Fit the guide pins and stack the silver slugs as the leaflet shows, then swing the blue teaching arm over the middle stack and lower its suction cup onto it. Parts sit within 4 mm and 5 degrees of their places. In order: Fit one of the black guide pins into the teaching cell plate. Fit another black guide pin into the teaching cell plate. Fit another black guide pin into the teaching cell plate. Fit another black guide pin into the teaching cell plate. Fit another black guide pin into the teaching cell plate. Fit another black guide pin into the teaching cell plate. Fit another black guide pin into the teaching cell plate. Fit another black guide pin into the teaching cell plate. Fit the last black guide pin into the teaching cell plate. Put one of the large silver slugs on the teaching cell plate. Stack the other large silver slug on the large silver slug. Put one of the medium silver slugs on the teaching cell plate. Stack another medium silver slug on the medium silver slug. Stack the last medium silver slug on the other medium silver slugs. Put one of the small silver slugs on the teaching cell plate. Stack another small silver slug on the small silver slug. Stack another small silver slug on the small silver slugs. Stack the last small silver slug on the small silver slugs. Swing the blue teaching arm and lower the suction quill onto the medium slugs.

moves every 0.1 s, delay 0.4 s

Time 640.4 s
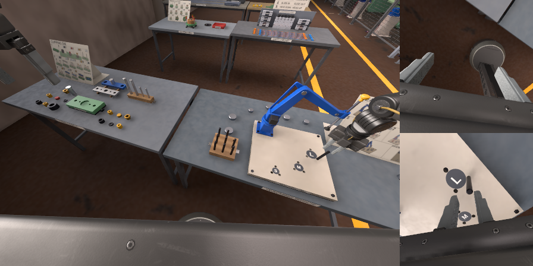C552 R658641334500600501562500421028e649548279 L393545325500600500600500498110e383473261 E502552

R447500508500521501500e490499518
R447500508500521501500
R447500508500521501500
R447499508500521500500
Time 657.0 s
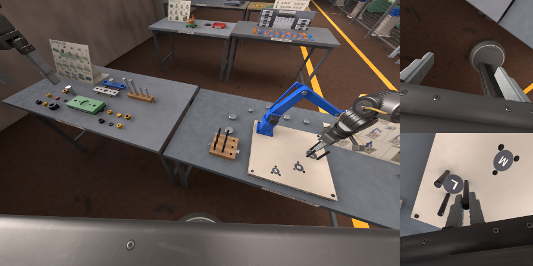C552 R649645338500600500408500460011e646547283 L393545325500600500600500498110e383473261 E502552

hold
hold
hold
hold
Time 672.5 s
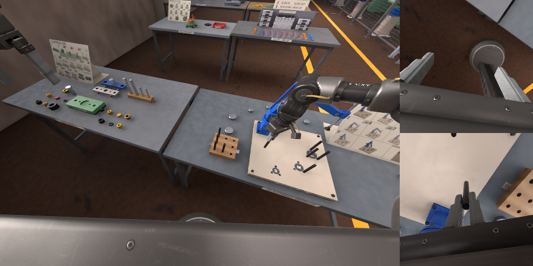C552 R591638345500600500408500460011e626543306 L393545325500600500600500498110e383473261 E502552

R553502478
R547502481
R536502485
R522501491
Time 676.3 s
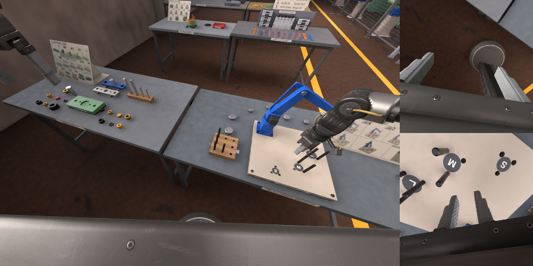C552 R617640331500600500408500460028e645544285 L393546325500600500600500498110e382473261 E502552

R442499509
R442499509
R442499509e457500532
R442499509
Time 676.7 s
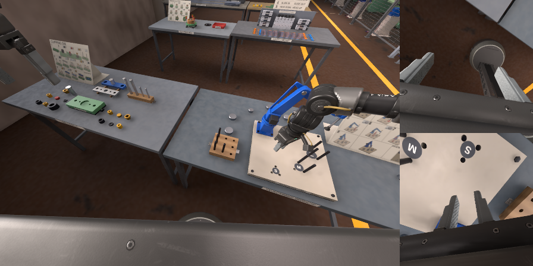C552 R593640334500600500408500460028e634544299 L393546325500600500600500498110e383473261 E502552

R441498509
R442497508
R443497508
R446499508e452499518
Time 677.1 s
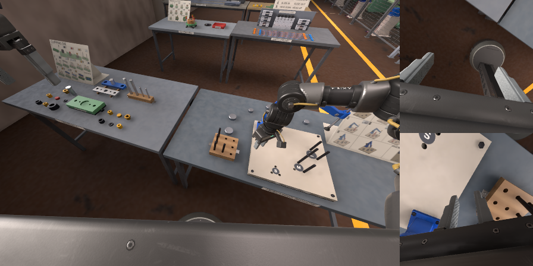C552 R569639338500600500408500460028e618544313 L393546325500600500600500498110e383473261 E502552

R455505507
R467510505
R483519502
R495525501
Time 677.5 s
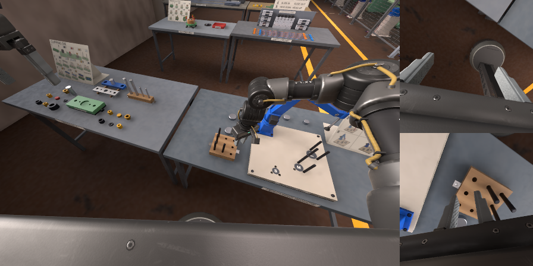C552 R545638341500600500408500460028e598545323 L393546325500600500600500498110e383473261 E502552

R501526500
R501521500
R500512500
R499505500
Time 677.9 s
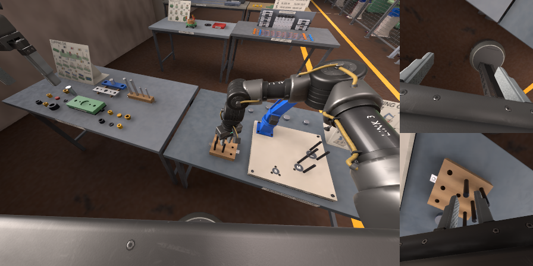C552 R531643343500600500408500460028e584548327 L393546325500600500600500498110e383473261 E502552

hold
hold
hold
R502500500
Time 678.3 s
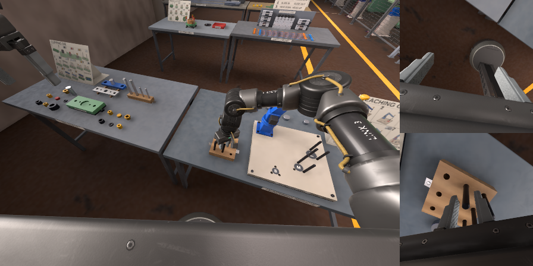C552 R531651343500600500408500460028e582555327 L393546325500600500600500498110e382473261 E502552

R503500500500500500472
hold
hold
hold
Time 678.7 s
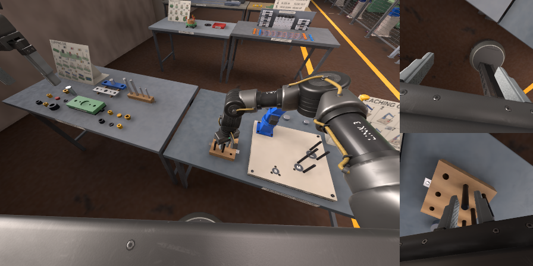C552 R531652343500600500408500460028e582555327 L393546325500600500600500498110e382473261 E502552

hold
hold
hold
hold
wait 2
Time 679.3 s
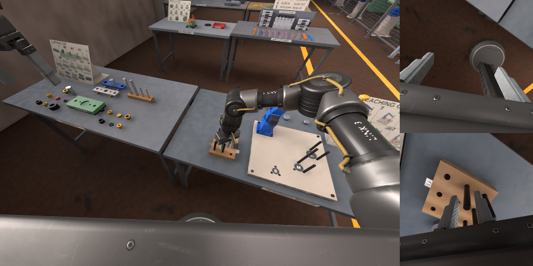C552 R532652343500600500408500460027e583555327 L393546325500600500600500498110e382473261 E502552

R500498500
R500488500
R501477500
R502472499
R507474497e509479498 Le500501500
R520482494e521484495
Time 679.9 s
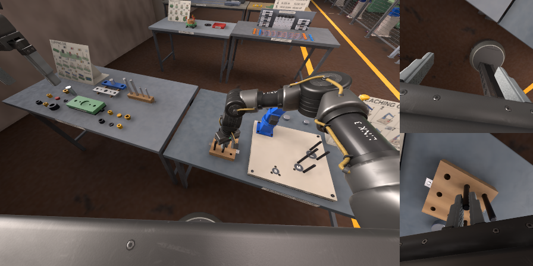C552 R532651343500600500408500460011e583555327 L393546325500600500600500498110e382473261 E502552

R534490491e535490491
R546496488e545494486
R553498486e550496481
R555498485e551498477
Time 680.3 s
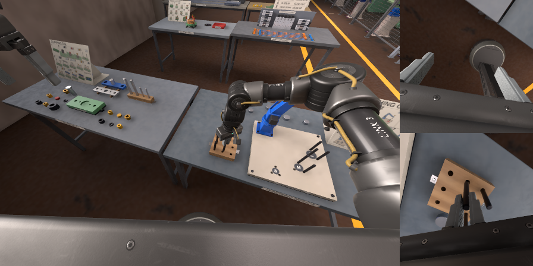C552 R533642343500600500408500460011e586548326 L393546325500600500600500498110e383473261 E502552

R554498485e549497474 Le500499500
R554497485e546496472
R554498485e545497469
R554499485e544498466
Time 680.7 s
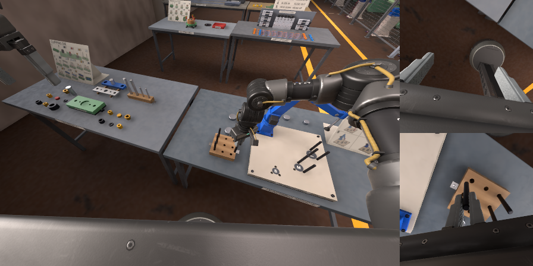C552 R550639339500600500408500460011e602545321 L393546325500600500600500498110e383473261 E502552

R555499486e543496463
R554500485
R554501485
R554501485
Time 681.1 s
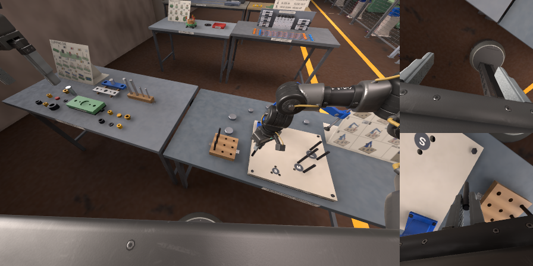C552 R572638333500600500408500460011e622544310 L393546325500600500600500498110e383473261 E502552

R555501485
R553502486
R550503486
R540502489
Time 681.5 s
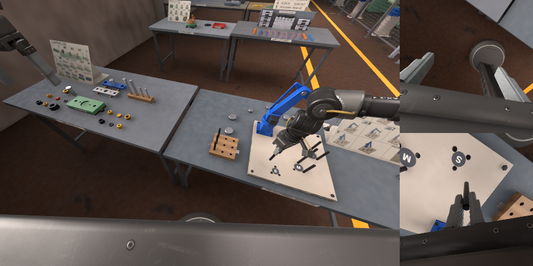C552 R594639327500600500408500460011e638544294 L393546325500600500600500498110e382474261 E502552

R528501492
R514500497
R505500499
hold
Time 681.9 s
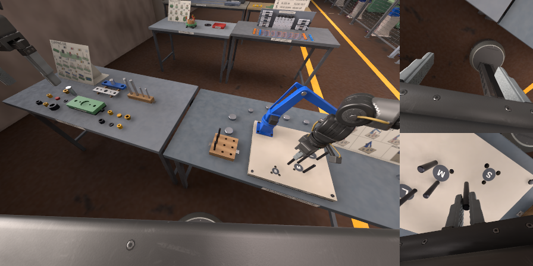C552 R615639321500600500408500460011e649546278 L393546325500600500600500498110e382474261 E502552

hold
hold
R501507498e499500501
R502514497e501501500
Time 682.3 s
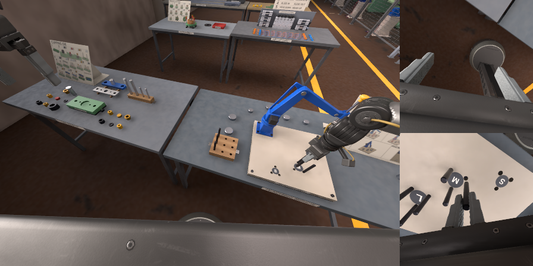C552 R623640320500600500408500460011e652546272 L393546325500600500600500498110e382474261 E502552

R501516497
R500514499
R500513500
R500513500
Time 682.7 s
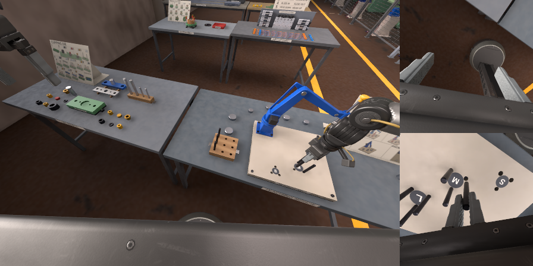C552 R623641319500600500408500460011e652546273 L393546325500600500600500498110e382473261 E502552

R500513499
R500513499
R500508500
R500503500
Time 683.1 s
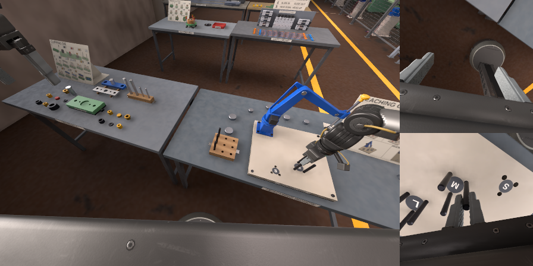C552 R624647319500600500408500460011e651548273 L393546325500600500600500498110e383473261 E502552

hold
hold
R500500500500500500517
hold
